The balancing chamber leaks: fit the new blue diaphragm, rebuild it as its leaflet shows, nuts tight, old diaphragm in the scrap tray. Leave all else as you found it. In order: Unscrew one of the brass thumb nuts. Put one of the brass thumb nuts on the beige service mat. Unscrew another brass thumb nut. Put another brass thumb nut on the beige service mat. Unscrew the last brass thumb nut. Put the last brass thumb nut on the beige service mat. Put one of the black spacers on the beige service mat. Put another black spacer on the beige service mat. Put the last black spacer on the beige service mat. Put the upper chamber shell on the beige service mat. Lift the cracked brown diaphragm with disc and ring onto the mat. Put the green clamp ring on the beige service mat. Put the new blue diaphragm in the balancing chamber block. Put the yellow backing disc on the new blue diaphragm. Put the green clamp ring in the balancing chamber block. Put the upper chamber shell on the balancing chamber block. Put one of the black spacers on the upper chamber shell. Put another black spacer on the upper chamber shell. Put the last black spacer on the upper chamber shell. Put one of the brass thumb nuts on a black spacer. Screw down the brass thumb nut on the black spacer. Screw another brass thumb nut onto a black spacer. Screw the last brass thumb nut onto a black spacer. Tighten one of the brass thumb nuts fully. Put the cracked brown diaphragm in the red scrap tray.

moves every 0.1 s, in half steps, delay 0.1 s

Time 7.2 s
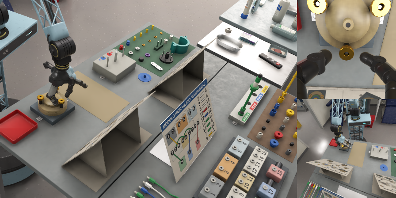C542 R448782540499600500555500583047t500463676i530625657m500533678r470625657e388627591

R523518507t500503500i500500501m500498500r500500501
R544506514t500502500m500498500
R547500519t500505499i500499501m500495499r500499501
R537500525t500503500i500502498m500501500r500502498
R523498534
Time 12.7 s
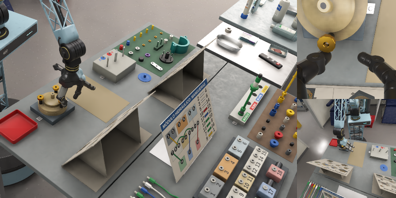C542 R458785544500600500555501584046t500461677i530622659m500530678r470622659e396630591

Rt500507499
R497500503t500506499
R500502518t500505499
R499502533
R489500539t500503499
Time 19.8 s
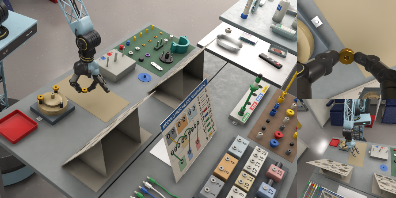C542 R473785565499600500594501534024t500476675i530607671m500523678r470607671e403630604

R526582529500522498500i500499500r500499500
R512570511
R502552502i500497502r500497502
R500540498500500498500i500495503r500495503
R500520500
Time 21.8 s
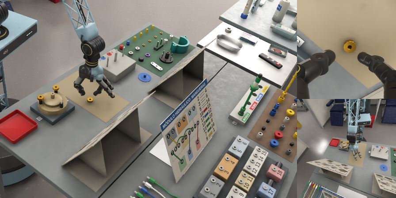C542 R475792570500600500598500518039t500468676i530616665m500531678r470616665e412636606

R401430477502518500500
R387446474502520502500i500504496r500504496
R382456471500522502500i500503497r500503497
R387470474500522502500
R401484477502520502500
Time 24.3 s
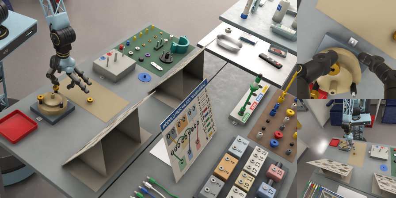C542 R442785567499600501600501494036t500471675i530624657m500531678r470624657e389623609

R496500448t500494501
R510500455
R524498468t500503500
R532500478t500505500
R536500496t500506499
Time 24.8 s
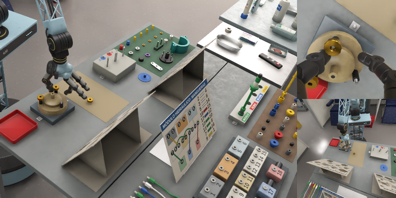C542 R443785556500600501600500494048t500459677i530624657m500531678r470624657e390625604

R539498511t500508499
R530498529t500509498
R521500544500502500500t500509498
R504502554t500505499
R487502548t500499501
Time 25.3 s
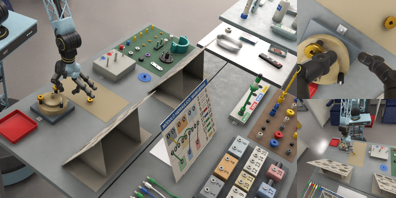C542 R451785560500600500600500495035t500472674i530624657m500531678r470624657e394626605

R474500533t500496501
R464500523t500494502
R460500505t500492502
R458502488t500491502
R465500472t500490502
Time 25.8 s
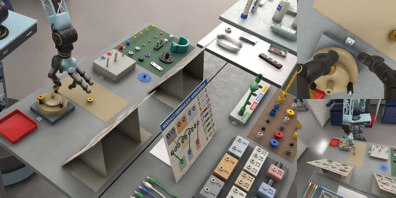C542 R445785567500600500600500494034t500474674i530624657m500531678r470624657e389624609

R475500455t500489502
R496500448
R512500456
R524498468t500503500e524510493
R532498478t500505500
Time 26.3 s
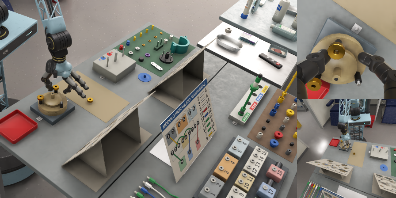C542 R442785557500600501600500494048t500460677i530624657m500531678r470624657e389624605

R538500496t500507499
R539500511t500509499
R530500529t500510498
R521500542t500508498
R504500546t500503499
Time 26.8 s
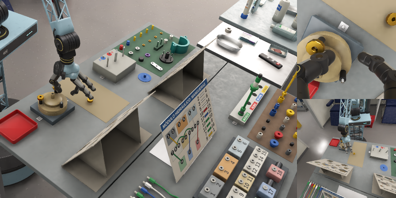C542 R451785558500600500600500495038t500470675i530624657m500531678r470624657e395626605

R488500542
R474500535t500497501
R464502523t500495502
R460502505t500492502
R457502490t500490503
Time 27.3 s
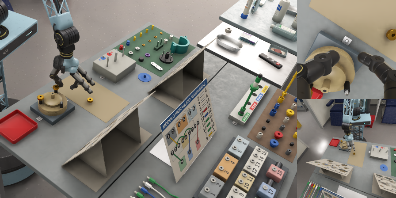C542 R447785567500600500600500494032t500476674i530624657m500531678r470624657e391624610

R465500472t500488503
R475500455t500488503
R494500445t500492501
R511500453t500499500
R524500468t500502499
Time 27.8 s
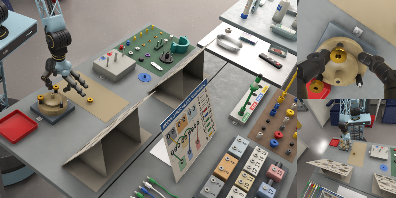C542 R441785559500600501600500494048t500460677i530624657m500531678r470624657e388623607

R530500478t500505499
R521500488t500507499
Rt500508499
Rt500507499
Rt500507498
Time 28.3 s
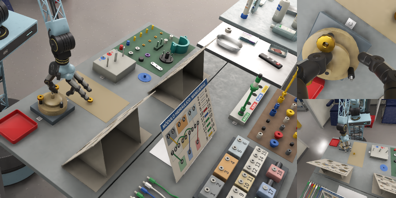C542 R445785555500600500600500494044t500463677i530624657m500531678r470624657e392625604

R503500505t500507498
R516500510
R529500517
R530500531
R519500541t500502500
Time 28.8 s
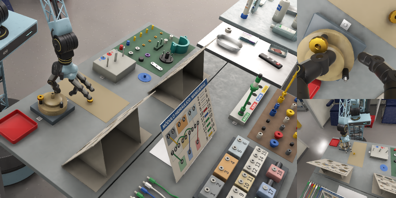C542 R449785556500600500600500495037t500470675i530624657m500531678r470624657e394626605

R502502546t500499501
R488502542t500496502
R476500533t500494502
R464500523t500493502
R460502505t500492502
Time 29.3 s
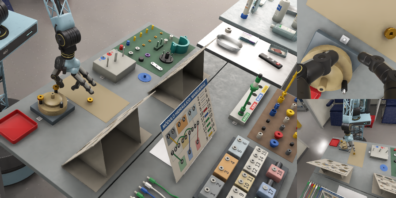C542 R449785566500600500600500495034t500474675i530624657m500531678r470624657e392625609

R459502491t500490502
R467500472t500490502
R475500457t500490502
R495502450
R510500455
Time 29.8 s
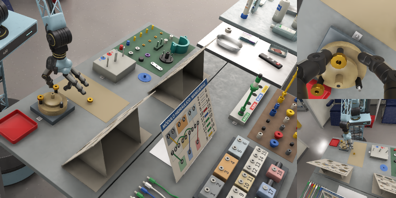C542 R440785562500600501600500494046t500461677i530624657m500531678r470624657e387623608

R524500468t500503499
R532498478t500506499
R538500494t500508499
R539500511t500510498
R532500530t500511498
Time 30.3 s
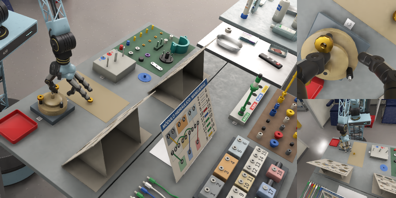C542 R447785555500600500600500495048t500459677i530624657m500531678r470624657e392625604

R523500544t500510498e507500524
R504500552
R487502546
R474500531t500497501
R465500521t500496501
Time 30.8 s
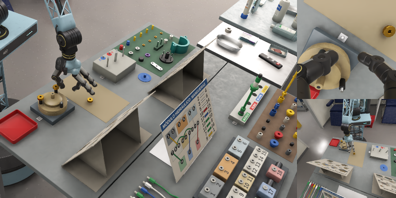C542 R450785565500600500600500495034t500474674i530624657m500531678r470624657e393625609

R460500505t500494501
R460502489t500492502
R467500472t500491502
R477500458t500491502
R495502450
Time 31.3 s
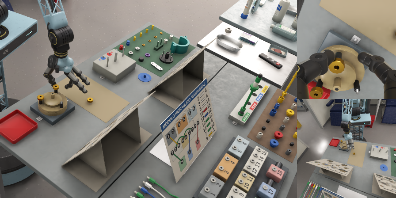C542 R441784565500600500600500494043t500464676i530624657m500531678r470624657e387623609

R512502456
R524500468t500503500
R534500479t500505499
R538502494t500507499
R539500511t500508499
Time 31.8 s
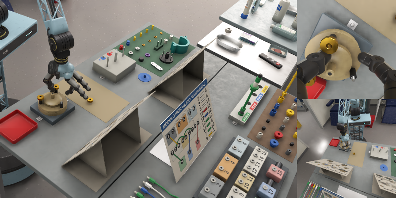C542 R445784555500600501600500494046t500461677i530624657m500531678r470624657e391625605

R530500529t500508499
R519500541t500506499
R504502546
R488502542t500498500
R476500532t500496501
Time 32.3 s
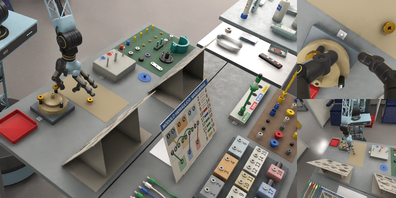C542 R451784563499600500600501495035t500473675i530624657m500531678r470624657e394626608

R468500523t500495501
R475494521t500494501
R483490519t500494501
R472490508t500497501
R453498491t500499500
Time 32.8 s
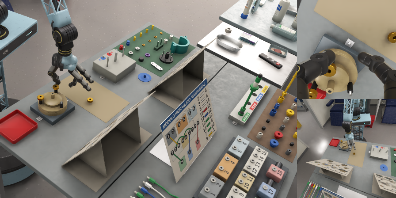C542 R445783569500600500600500494040t500467676i530624657m500531678r470624657e388623611

R457500465
R472500453
R490500465
hold
hold
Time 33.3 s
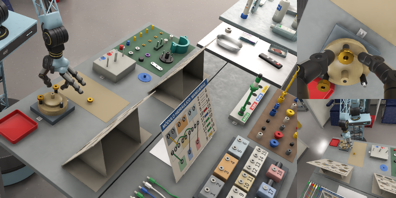C542 R437783562500600501600500494040t500467676i530624657m500531678r470624657e384622608

hold
R498502500t500501500m500498500
Rt500504500m500495500
hold
Rt500504500m500495500
